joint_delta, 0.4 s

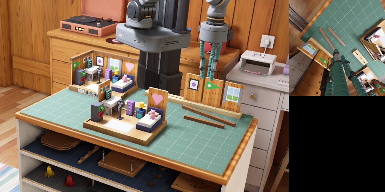R joints -50 -37 40 74 -22 78 -49, 182 559 193, 0 0 -100, 92 40 0, 26. Torso joints 837. Base. Camera 1321 1458 681, -62 -68 -38, -76 65 7

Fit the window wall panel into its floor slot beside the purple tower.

R408505540428488539573500 B500500500
